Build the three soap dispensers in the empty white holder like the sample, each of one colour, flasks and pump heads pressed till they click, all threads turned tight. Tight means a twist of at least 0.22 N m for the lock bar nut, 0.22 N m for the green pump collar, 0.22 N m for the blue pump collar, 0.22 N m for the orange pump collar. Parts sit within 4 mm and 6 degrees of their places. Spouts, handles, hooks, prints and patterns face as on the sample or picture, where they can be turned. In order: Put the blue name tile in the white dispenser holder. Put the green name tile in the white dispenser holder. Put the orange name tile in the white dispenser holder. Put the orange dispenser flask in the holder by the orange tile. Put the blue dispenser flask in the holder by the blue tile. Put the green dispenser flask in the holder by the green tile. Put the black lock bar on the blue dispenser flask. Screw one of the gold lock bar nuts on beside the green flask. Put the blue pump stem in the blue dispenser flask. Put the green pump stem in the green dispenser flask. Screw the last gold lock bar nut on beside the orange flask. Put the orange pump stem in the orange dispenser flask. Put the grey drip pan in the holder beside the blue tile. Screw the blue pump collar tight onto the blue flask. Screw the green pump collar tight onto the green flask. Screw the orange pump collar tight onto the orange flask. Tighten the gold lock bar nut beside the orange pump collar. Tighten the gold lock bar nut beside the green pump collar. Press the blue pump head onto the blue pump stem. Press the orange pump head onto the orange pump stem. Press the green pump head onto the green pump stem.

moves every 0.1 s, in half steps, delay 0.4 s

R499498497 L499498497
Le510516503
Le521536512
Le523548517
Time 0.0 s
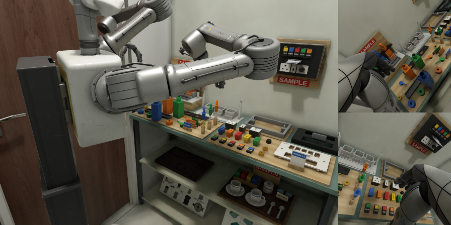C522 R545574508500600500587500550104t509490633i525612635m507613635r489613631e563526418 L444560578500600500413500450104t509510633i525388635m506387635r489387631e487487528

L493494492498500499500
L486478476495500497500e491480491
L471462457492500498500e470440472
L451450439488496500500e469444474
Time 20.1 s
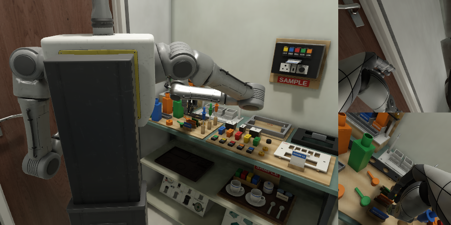C522 R525622544500600500562500578010t516537634i526564635m506564635r490543572e586577480 L367541471468410470594465506104t509510633i525388635m506387635r489387631e377629435

hold
hold
hold
R499506497
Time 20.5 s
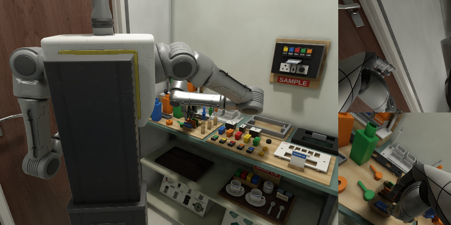C522 R525629543500600500563500578010t516537634i526564635m506564635r490543572e585580479 L367541471468410470594465506104t509510633i525388635m506387635r489387631e377629435

R499516497
R499522497
R499522497t500500501i500498500m500498500
R501522498t500503501i500495500m500495500
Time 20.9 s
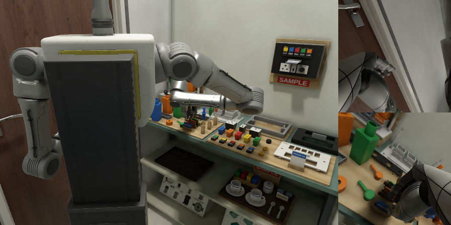C522 R525629543500600500563500578010t516537634i526564635m506564635r490543572e585580478 L367541471468410470594465506104t509510633i525388635m506387635r489387631e377629435

R498518499t501504500i500495500
R498510499t501505500i500494500m500495500
Rt501505500i500494500m500495500
Rt500501500i500499500m500499500
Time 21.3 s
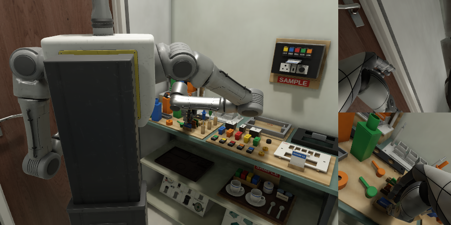C522 R525634543500600500563500577010t516537634i526563636m506563635r490543572e585582477 L367541471468410470594465506104t509510633i525388635m506387635r489387631e377629435

Rt500506497i499498498m500499498r500500499
R497498496t501510496i498496497m500497497r500500497
R499488497t501512495i498495497m500496497
R499476497t501510497r500500497
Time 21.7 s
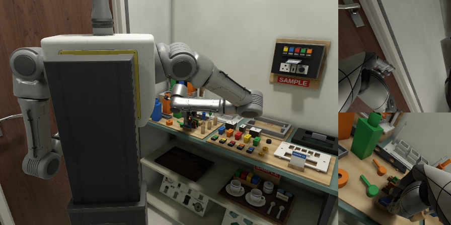C522 R525636543500600500563500577001t517541635i526558636m507558636r490543572e584583476 L367541471468410470594465506104t509510633i525388635m506387635r489387631e377629435

R498468499t501509497r500500497
R500464500t500509497i499494498r500500497
R508454507t500509497r500500497e510472515
R518446517t500509497r500500497e515460518
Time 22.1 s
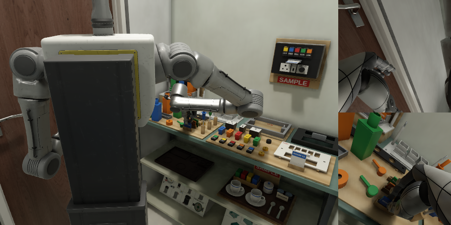C522 R525635543500600500563500578000t517542634i525558635m507559635r490543569e584583476 L367541471468410470594465506104t509510633i525388635m506387635r489387631e377629435

R537452536501500498500t500509497r500501497e521454512
R557464554t500509497r500501497e525450505
R570480568501500498500t500509497e522452501
R575494571504500497500t500509497r499501498e516460500
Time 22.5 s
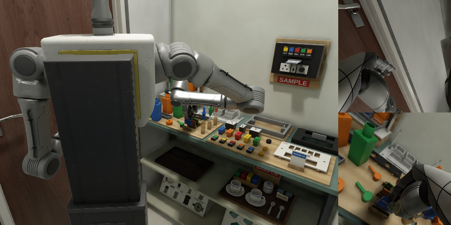C522 R527625545500600500563500577000t517542634i525558635m507558634r490543565e587577479 L367541471468410470594465506104t509510633i525388635m506387635r489387631e377629435

R579500573t500509497
R579504573t500509497r499501499
R578504575504500497500t500509497r500502499
R576506574t500509497
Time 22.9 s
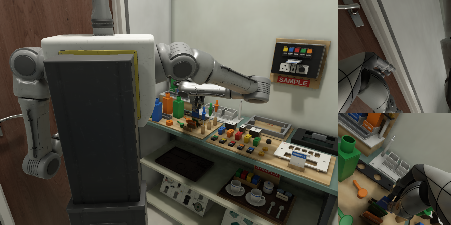C522 R539621557501600500563499578000t517542634i525558635m507558634r490544562e591569480 L367540471468410470594465506104t509510633i525388635m506387635r489387631e377629435

R577506572504500497500t500509497
R577506572505500498500t500509497e492498523
R573514570t500509497e488500530
R566520563504500497500t500509497
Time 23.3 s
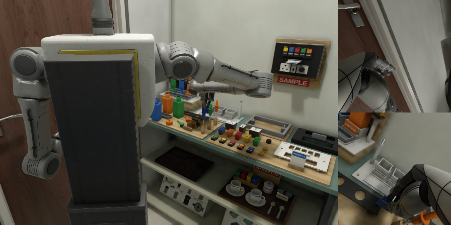C522 R556622574502600501563498577000t517542634i525558635m507558634r489546560e592564481 L367541471468410470594465506104t509510633i525388635m506387635r489387631e377629435

R545526543t500509497
R524530522504500497500t500509497
R508520507t500509497
R501506498t500509497
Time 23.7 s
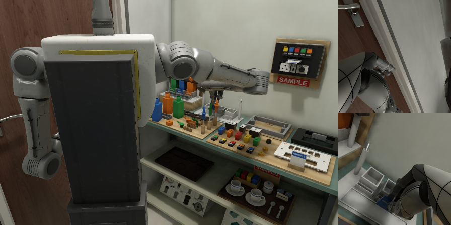C522 R574625592502600503563496577000t517542634i525558635m507558634r489547560e590563487 L367541471468410470594465506104t509510633i525388635m506387635r489387631e377629435

Rt500509497i499495498
R496498498501500498500t500509497
Rt500509497
Rt500509497
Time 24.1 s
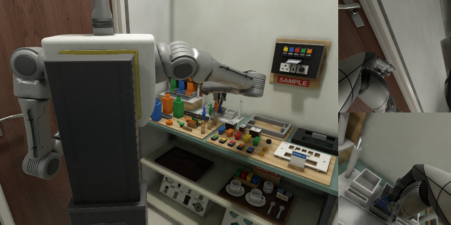C522 R578629595503600504563495577000t517542634i525558635m507558634r489547560e588566489 L367541471468410470594465506104t509510633i525388635m506387635r489387631e377629435

R498500499495498504500t500509497
R498502499493496508500t500509497
R499506497494498506500t500509497
R499514497t499509497
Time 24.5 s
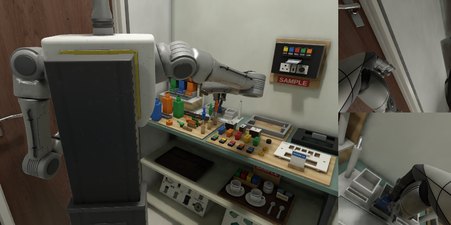C522 R578630595504600504563494577000t517542634i526558635m507558634r489547560e588566489 L367541471468410470594465506104t509510633i525388635m506387635r489387631e377629435

R498518499t499509497
R499516497t499509497
R499508497t499509497m500496499
Rt499509497
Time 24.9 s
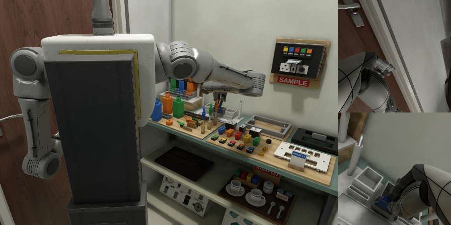C522 R578631595500600500562500578000t517542634i526558635m507558634r489547560e588565489 L367541471468410470594465506104t509510633i525388635m506387635r489387631e377629435

Rt499509497
Rt499509497m499496498
Rt499507498i499496499m499497499
Rt500502499i500499499m500499499
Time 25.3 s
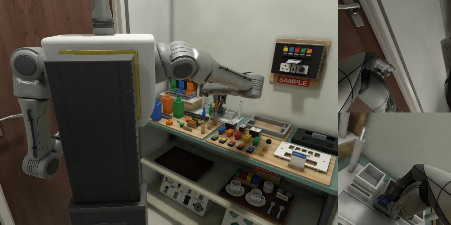C522 R578635595500600500562500578000t517542634i526558635m507558635r489547560e587568490 L367541471468410470594465506104t509510633i525388635m506387635r489387631e377629435

Rt500499500i500501500m501500500
Rm501501500
Ri500501500m500501500
Rt500499500i500501500m500502500
Rt500497500i500504500m500503500
Rt499497500i500504500m500503500
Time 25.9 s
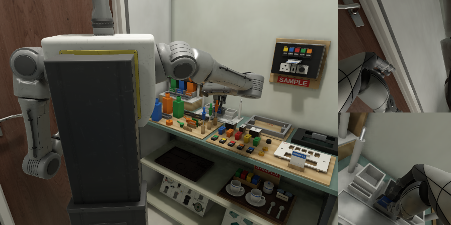C522 R578634595500600500562500578002t517541634i526559635m507559635r489547560e587568490 L367541471468410470594465506104t509510633i525388635m506387635r489387631e377629435

Rt500498500i500505500
hold
Rt500501500i500501500
Ri500499500
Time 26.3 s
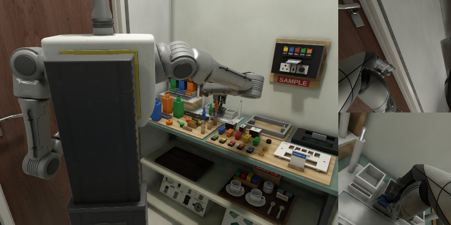C522 R578634595500600500562500578006t517539634i525561635m507561635r489547560e587568490 L367541471468410470594465506104t509510633i525388635m506387635r489387631e377629435

hold
hold
hold
hold
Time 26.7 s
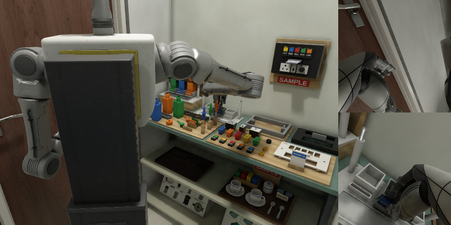C522 R578634595500600500562500578009t517538634i526564635m507563635r489547560e587568490 L367541471468410470594465506104t509510633i525388635m506387635r489387631e377629435

hold
hold
hold
hold
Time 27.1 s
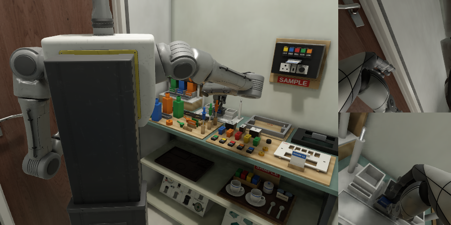C522 R578634595500600500562500578008t517539634i526564635m507563635r489547560e587568490 L367541471468410470594465506104t509510633i525388635m506387635r489387631e377629435

hold
hold
hold
hold
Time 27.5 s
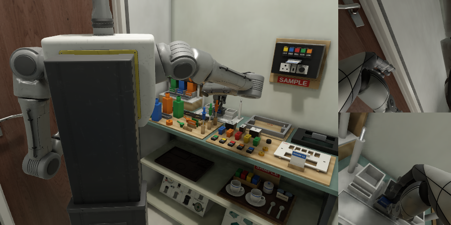C522 R578634595500600500562500578008t517539634i526564635m507563635r489547560e587568490 L367541471468410470594465506104t509510633i525388635m506387635r489387631e377629435

hold
R499482497i500499501
R497466496
R490454490500502500500i500500501m500501500r500498504
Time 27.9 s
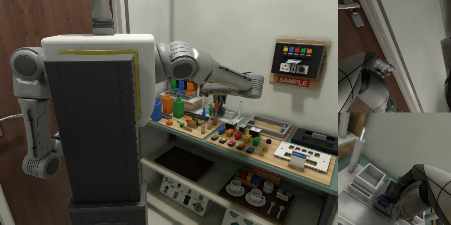C522 R578634595500600500562500578008t517539634i526564635m507563635r489547560e587568490 L367541471468410470594465506104t509510633i525388635m506387635r489387631e377629435

R478454481t500499500i500501500r500497507
R460464464500504500500r500497507
R441476449500506500500r500499506e509492487
R429488438498508499500t500499500r500500504e506502485
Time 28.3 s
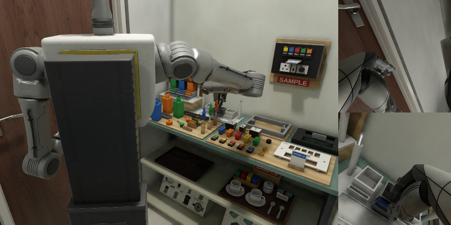C522 R578630595500600501562500578008t517539634i526563636m507563635r489547560e588566489 L367541471468410470594465506104t509510633i525388635m506387635r489387631e377629435

R425496433498508499500r500500503e502510488
R423500433498508499500
R423500433497508501500
R421500432499508502500r500500501
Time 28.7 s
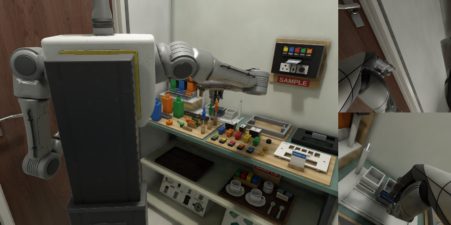C522 R568623586500600501565499576010t516538634i526564636m507564635r489544569e590563486 L367541471468410470594465506104t509510633i525388635m506387635r489387631e377629435

R421502432497506501500
R426510436498506499500
R433516443498506499500e478538506
R451522460497506501500e481530506
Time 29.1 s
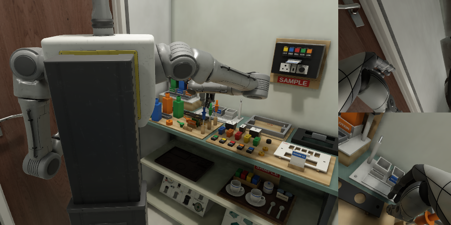C522 R552623572500600501570499572011t516537634i526564636m507564635r489544571e591566483 L367541471468410470594465506104t509510633i525388635m506387635r489387631e377629435

R472526476497504501500e485524503
R488518489
hold
hold
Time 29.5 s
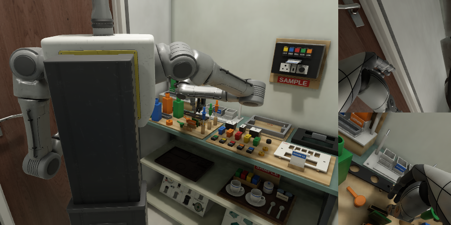C522 R538626559500600501573499568011t516537634i526564636m507564635r489544571e587574483 L367541471468410470593465506104t509510633i525388635m506387635r489387631e377629435

hold
R498506499
R498516499
R498522499500498500500
R498522499t500501500i500497499m499499500
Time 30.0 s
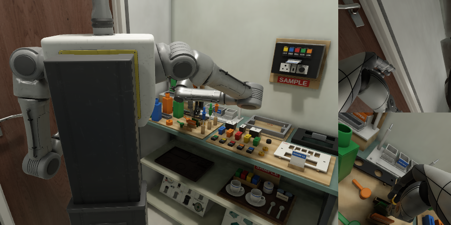C522 R536629557500600500574500567011t516537634i526564636m507564635r489544571e585577483 L367541471468410470594465506104t509510633i525388635m506387635r489387631e377629435

R498522499t501504500i500494499m499495500
R498518499i500495500
R498510499t501504500i500496500m500495500
Rt501503500i500496500m500495500
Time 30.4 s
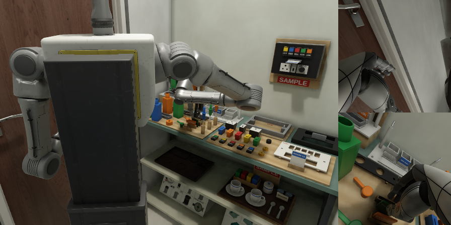C522 R536634558500600500573500568010t516537634i526564636m507564635r489544571e585579482 L367541471468410470594465506104t509510633i525388635m506387635r489387631e377629435

R499498497t499500500i500499500m501500500
Rt500505498i499498499m500499499r500500499
Rt501510496i499497498m500498497r500500497
Rt501511496i499496498m499496497
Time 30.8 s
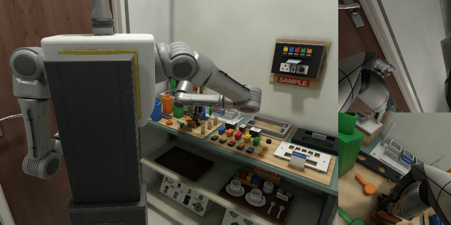C522 R536636558500600500573500568002t517540634i526558635m507558636r489544571e584580482 L367541471468410470594465506104t509510633i525388635m506387635r489387631e377629435

Rt501509497i499495498r500500497
Rt500508497m500495498r500500497
R498498499t500508497r500500497
Rt500509497r500500497
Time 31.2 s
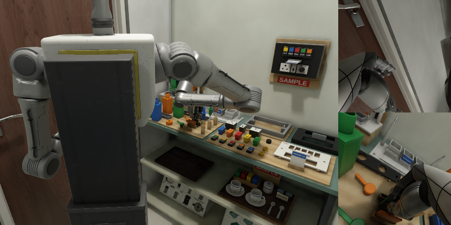C522 R536637558500600500573500568000t517542633i526558635m507559635r489544570e584580482 L367541471468410470594465506104t509510633i525388635m506387635r489387631e377629435

Rt500509497r500501497
Rt500509497r500501497
R499498497t500509497r500501497
hold
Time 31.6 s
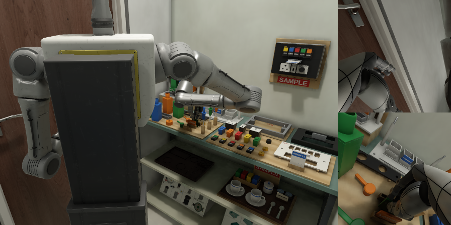C522 R536637558500600500573500568000t517542633i526558635m507558634r489544566e584580482 L367541471468410470594465506104t509510633i525388635m506387635r489387631e377629435

R499492497t500509497r500501498
R498482499
R498472499
R498470499
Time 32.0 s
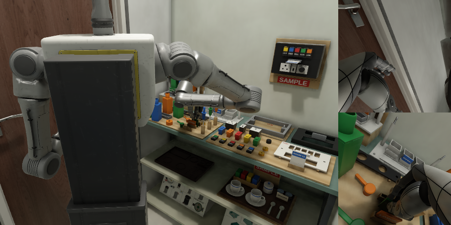C522 R536637558500600500573500568000t517542633i526558635m507558634r489545562e584580482 L367541471468410470594465506104t509510633i525388635m506387635r489387631e377629435

R501466503e509480509
R504460509503498499500
R514462528503496499500
R528472552501496498500
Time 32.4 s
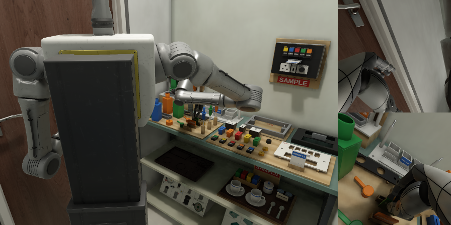C522 R536633558500600500573500568000t517542633i526558635m507558634r489546561e585579482 L367541471468410470594465506104t509510633i525388635m506387635r489387631e377629435

R537482573501494498500
R543492583501494498500
R546496587504494497500e493482533
R546498587504494497500e491484534
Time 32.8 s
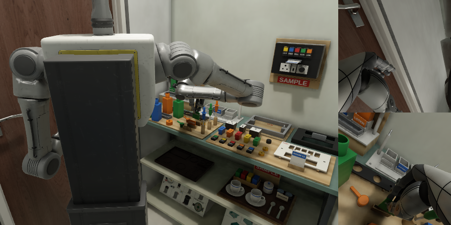C522 R540625564501600501572499570000t517542633i526558635m507558634r489546561e586573485 L367541471468410470594465506104t509510633i525388635m506387635r489387631e377629435

R546498587504494497500e485490535
R546498587505494498500e481496535
R545502584505492498500e477498538
R542510580504492497500e474502538
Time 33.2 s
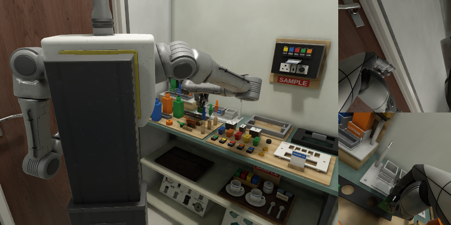C522 R548625581502600501569498573000t517542633i526558635m507558634r489546561e585570490 L367541471468410470594465506104t509510633i525388635m506387635r489387631e377629435

R533516564504494497500e473510533
R520524538e479512521
R507520516504498497500
R501508503
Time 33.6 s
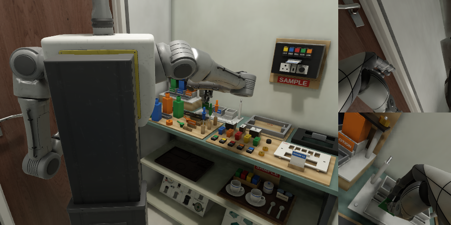C522 R558625600502600503565496576000t517542633i526558635m507558634r489546561e581569498 L367540471468410470594465506104t509510633i525388635m506387635r489387631e377629435

hold
hold
hold
R498500499502500501500
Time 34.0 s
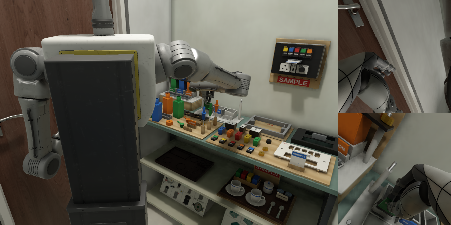C522 R562630608503600504563495578000t517542633i526558635m507558634r489546561e577570503 L367541471468410470594465506104t509510633i525388635m506387635r489387631e377629435

R499502497504500502500
R497508496
R497514496
R498518499
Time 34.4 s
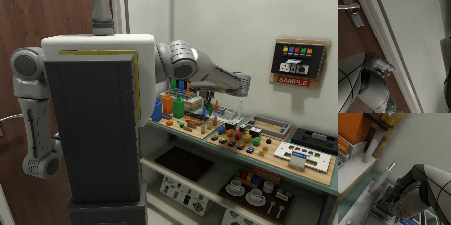C522 R562630608503600504563494577000t517542633i526558635m507558634r489546561e577570503 L367541471468410470594465506104t509510633i525388635m506387635r489387631e377629435

R498516499
R497510496
hold
R499498497
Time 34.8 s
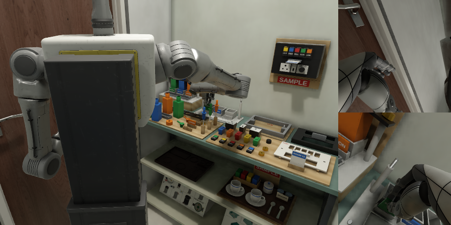C522 R562633608503600506563494577000t517542633i526558635m507558634r489546561e577572502 L367541471468410470594465506104t509510633i525388635m506387635r489387631e377629435

hold
Rt501507498i499497499m499497499r500501500
R498496499t500502500i500499500m500499500r500501500
Rt500499500i500501500m500501500r500499500
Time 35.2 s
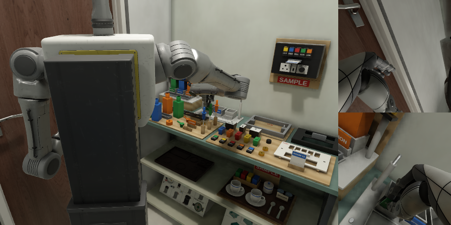C522 R562635608503600506563494577000t517542633i526558635m507558634r489546561e576573502 L367541471468410470594465506104t509510633i525388635m506387635r489387631e377629435

Rr500499500
Ri500502500m500501500
Rt500500499i500502500m500501500
Rt500498500i500504501m500503500
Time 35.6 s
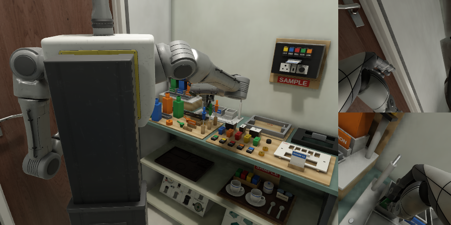C522 R562635608503600506563494577001t517540634i526558635m507559635r489546561e576573502 L367541471468410470594465506104t509510633i525388635m506387635r489387631e377629435

hold
Ri501505501
hold
Rt500501500
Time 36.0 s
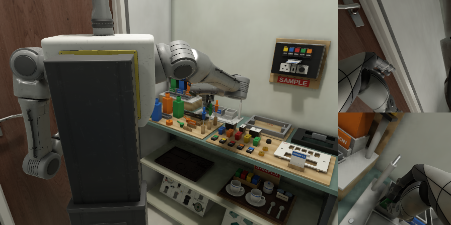C522 R562635608503600506563494577003t517540633i525559635m507560635r489545561e576573502 L367541471468410470594465506104t509510633i525388635m506387635r489387631e377629435

Ri501504500
hold
Ri500502500
Ri500499500
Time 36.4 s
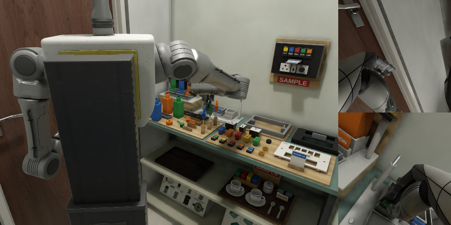C522 R562635608503600506563494577007t517538634i526562635m507562635r489545561e576573502 L367541471468410470594465506104t509510633i525388635m506387635r489387631e377629435

Ri499497500
hold
Ri499497500
hold
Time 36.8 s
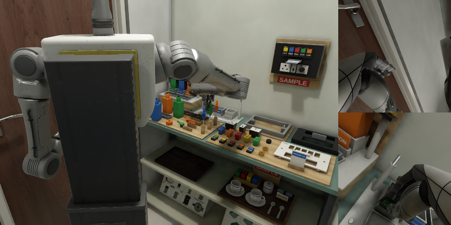C522 R562635608503600506563494577008t517539634i526565635m507562634r489545561e576573502 L367541471468410470594465506104t509510633i525388635m506387635r489387631e377629435

Ri500496499
hold
hold
R497498496500498500500i499496499
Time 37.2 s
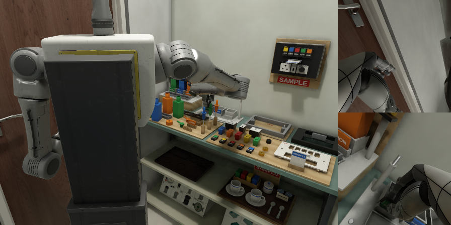C522 R562635608503600506563494577007t517539634i526564636m507562635r489545561e576573502 L367541471468410470594465506104t509510633i525388635m506387635r489387631e377629435

R497490496
R496472498i499495498
R493456492i500500499m500501500r500499503
R487450479t500499500i500504500m500502500r500499506
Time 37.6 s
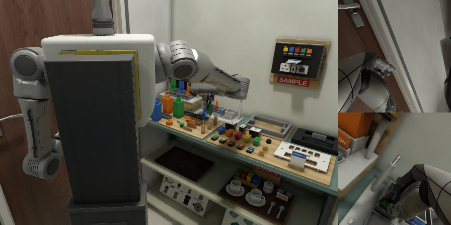C522 R562635608503600506563494577007t517539634i526563636m507562635r489545561e576573502 L367541471468410470594465506104t509510633i525388635m506387635r489387631e377629435

R477456455i500505501r500499506
R462470431497498501500t500498501m500501501r500499506e529484468
R454484413496498503500i500501501r500499505e530486462
R447494405
